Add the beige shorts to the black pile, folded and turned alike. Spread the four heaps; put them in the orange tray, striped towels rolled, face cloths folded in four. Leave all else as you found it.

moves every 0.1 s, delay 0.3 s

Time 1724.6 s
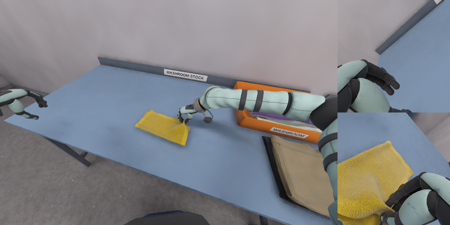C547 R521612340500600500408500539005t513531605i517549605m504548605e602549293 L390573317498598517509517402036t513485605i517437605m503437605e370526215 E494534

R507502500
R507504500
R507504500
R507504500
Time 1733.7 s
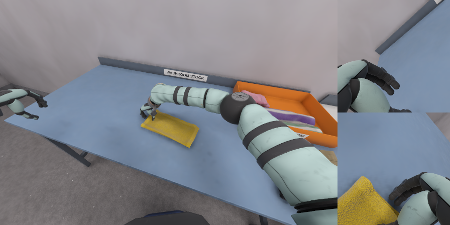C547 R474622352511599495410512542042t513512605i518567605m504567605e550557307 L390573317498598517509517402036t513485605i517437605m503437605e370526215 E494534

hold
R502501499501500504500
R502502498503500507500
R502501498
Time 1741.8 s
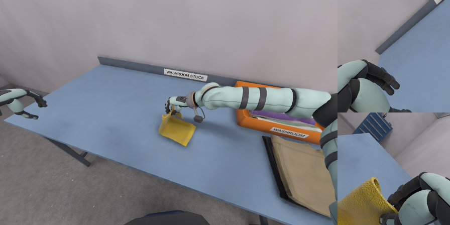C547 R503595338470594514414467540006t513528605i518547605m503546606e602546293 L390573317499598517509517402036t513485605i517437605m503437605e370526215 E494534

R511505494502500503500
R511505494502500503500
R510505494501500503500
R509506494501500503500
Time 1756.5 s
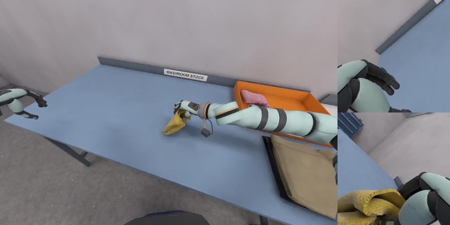C547 R511593335461587531432450554011t512525605i518548606m503549605e613558283 L390573317498598517509517402036t513485605i517437605m503437605e370526215 E494534

R498487500500509500500
R498487500500508500500
R498488499500508500500
R499492499
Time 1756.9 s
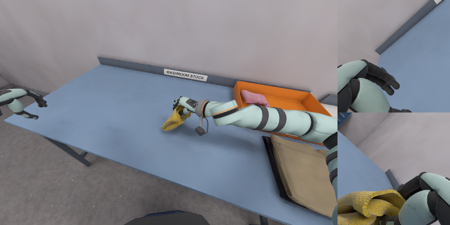C547 R510588336465587536439450562011t512525605i518548606m503549605e611560285 L390573317498598517509517402036t513485605i517437605m503437605e370526215 E494534

hold
hold
hold
hold
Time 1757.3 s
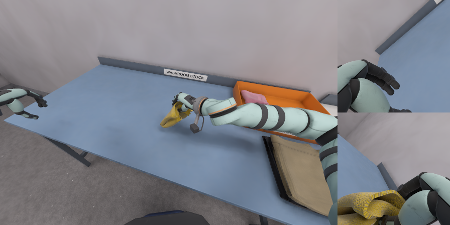C547 R509584336469587539446450568011t512525605i518548606m503549605e608559288 L390573317498598517509517402036t513485605i517437605m503437605e370526215 E494534

hold
hold
hold
hold
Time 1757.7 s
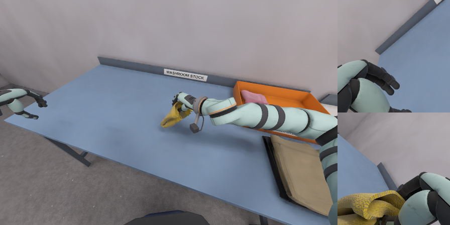C547 R509584336469587539446450568011t512525605i518548606m503548605e608559288 L390573317498598517509517402036t513485605i517437605m503437605e370526215 E494534

hold
hold
hold
hold
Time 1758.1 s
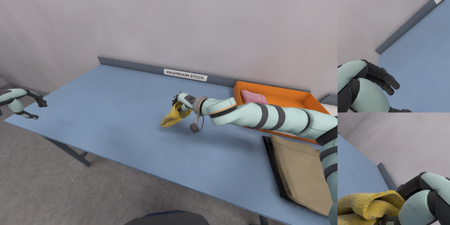C547 R509584336469587539446450568011t512525605i518548606m503548605e608559288 L390573317498598517509517402036t513485605i517437605m503437605e370526215 E494534

R507494503500505500500
R512490508500510500500
R513489509501512500500
R513489508501512500500
R513489508500511500500
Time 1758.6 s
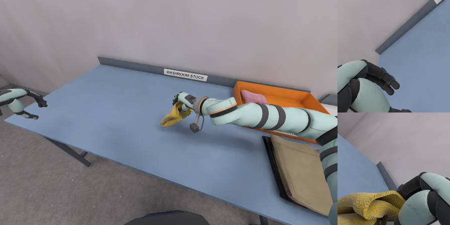C547 R510584337470587540448451570011t512525605i518548605m503548605e609559287 L390573317498598517509517402036t513485605i517437605m503437605e370526215 E494534

R513489509500511500500
R513489509500512500500
R512489508500512500500
R512489508500511500500
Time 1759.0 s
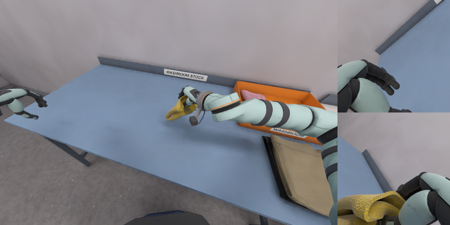C547 R516579341478587544461450577011t512525605i518548605m503548605e608557288 L390573317498598517509517402036t513485605i517437605m503437605e370526215 E494534

R513489509501511500500
R513490509501512500500
R512490507500511500500
R507493504500506499500
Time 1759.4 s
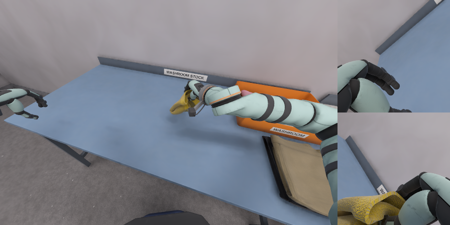C547 R522575346485587547475450583011t512525605i518548605m503548605e607556289 L390573317498598517509517402036t513485605i517437605m503437605e370526215 E494534

hold
R501498499500501500500
hold
hold
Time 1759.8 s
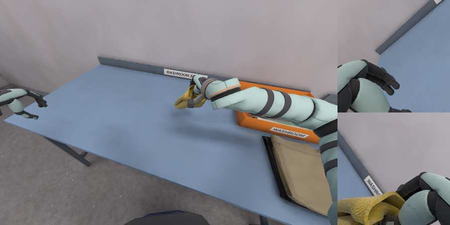C547 R526572349493587549487450586011t512525605i518548605m503548605e606554290 L390573317498598517509517402036t513485605i517437605m503437605e370526215 E494534

hold
B498497501
B495490503
B491481506
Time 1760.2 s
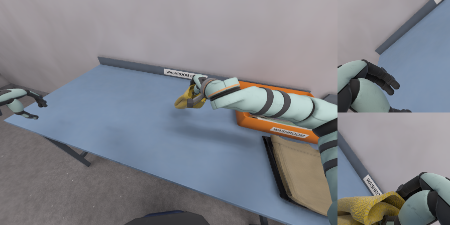C547 R526572349493587549488450586011t512525605i518548605m503548605e605554291 L390573317498598517509517402036t513485605i517437605m503437605e370526215 E494534

B486472508
B482464511
B479458513
B476452514
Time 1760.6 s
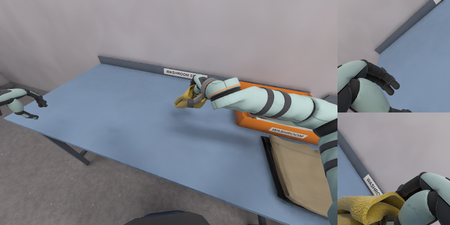C547 R527572349493587549487451586011t512525605i518548605m503548605e607554290 L390573316499599517509517402036t513485605i517437605m503437605e372526214 E494534

B474447516
B473443517
B471441518
B470440518
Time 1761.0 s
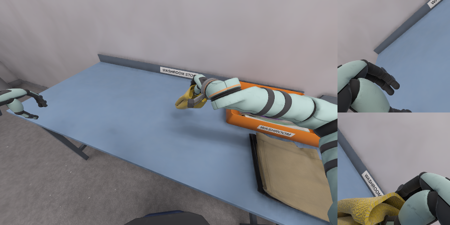C547 R527572349493587549488450586011t512525605i518548605m503548605e606554290 L390573316499598517509517402036t513485605i517437605m503437605e371526215 E494534

B471440518
B472441518
B473444517
B475449515
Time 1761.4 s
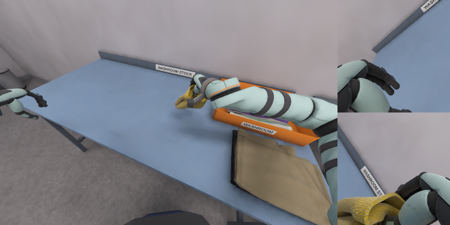C547 R527572349493587549488450586011t512525605i518548605m503548605e605554291 L390573317498598517509517402036t513485605i517437605m503437605e370526215 E494534

B477455513
B480461512
B484468510
B488475507
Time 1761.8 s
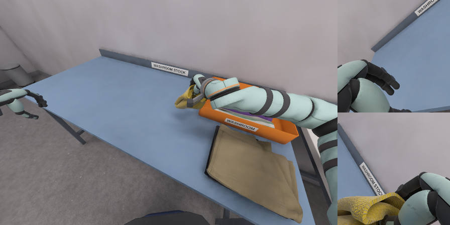C547 R526572350493587549488450586011t513525605i518548605m503548605e604554291 L389573317498598517509517402036t513485605i517437605m503437605e369526216 E494534

B492484505
B497493502
hold
hold
